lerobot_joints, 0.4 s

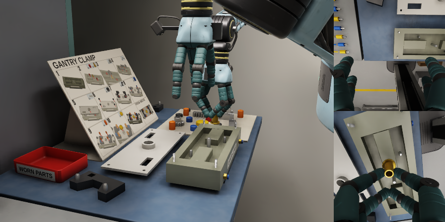R joints 115 30 -107 118 -74 72 97, 379 -41 122, 3 8 -100, -97 25 -1, 10, tips 19 -14 130, 19 13 130, -19 6 128, -19 -6 128. L joints 125 54 -98 120 -62 98 -24, 370 180 238, 0 0 -100, 0 -100 0, 112, tips 19 66 131, 19 -66 131, -19 -66 131, -19 66 131. Torso joints 682. Base. Camera 200 834 370, 32 -91 -26, -94 -33 0
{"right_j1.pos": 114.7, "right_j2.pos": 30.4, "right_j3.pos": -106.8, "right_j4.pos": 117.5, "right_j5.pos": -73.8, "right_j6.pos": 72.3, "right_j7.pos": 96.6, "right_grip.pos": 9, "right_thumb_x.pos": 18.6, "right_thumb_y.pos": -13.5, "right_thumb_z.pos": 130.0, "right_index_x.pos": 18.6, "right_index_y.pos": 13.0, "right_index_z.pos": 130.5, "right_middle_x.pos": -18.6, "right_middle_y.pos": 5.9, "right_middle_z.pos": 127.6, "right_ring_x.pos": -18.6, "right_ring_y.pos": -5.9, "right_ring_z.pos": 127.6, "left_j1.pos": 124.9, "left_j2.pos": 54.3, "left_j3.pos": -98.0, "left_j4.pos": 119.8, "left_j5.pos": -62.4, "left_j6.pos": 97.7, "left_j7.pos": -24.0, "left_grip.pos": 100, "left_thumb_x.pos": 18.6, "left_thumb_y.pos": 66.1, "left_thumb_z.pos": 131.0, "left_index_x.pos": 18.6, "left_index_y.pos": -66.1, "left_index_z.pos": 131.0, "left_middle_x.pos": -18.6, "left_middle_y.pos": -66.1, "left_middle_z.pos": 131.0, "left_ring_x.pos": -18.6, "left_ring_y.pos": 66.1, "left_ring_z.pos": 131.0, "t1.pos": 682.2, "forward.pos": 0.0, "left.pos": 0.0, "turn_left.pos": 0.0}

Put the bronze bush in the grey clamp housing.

{"right_j1.pos": 111.1, "right_j2.pos": 18.3, "right_j3.pos": -105.5, "right_j4.pos": 108.8, "right_j5.pos": -74.7, "right_j6.pos": 70.3, "right_j7.pos": 97.8, "right_grip.pos": 0, "right_thumb_x.pos": 18.6, "right_thumb_y.pos": -4.3, "right_thumb_z.pos": 126.0, "right_index_x.pos": 18.6, "right_index_y.pos": -1.8, "right_index_z.pos": 123.9, "right_middle_x.pos": -18.6, "right_middle_y.pos": -0.7, "right_middle_z.pos": 124.4, "right_ring_x.pos": -18.6, "right_ring_y.pos": 0.7, "right_ring_z.pos": 124.4, "left_j1.pos": 124.9, "left_j2.pos": 54.3, "left_j3.pos": -98.0, "left_j4.pos": 119.8, "left_j5.pos": -62.3, "left_j6.pos": 97.7, "left_j7.pos": -24.0, "left_grip.pos": 100, "left_thumb_x.pos": 18.6, "left_thumb_y.pos": 66.1, "left_thumb_z.pos": 131.0, "left_index_x.pos": 18.6, "left_index_y.pos": -66.1, "left_index_z.pos": 131.0, "left_middle_x.pos": -18.6, "left_middle_y.pos": -66.1, "left_middle_z.pos": 131.0, "left_ring_x.pos": -18.6, "left_ring_y.pos": 66.1, "left_ring_z.pos": 131.0, "t1.pos": 682.2, "forward.pos": 0.0, "left.pos": 0.0, "turn_left.pos": 0.0}
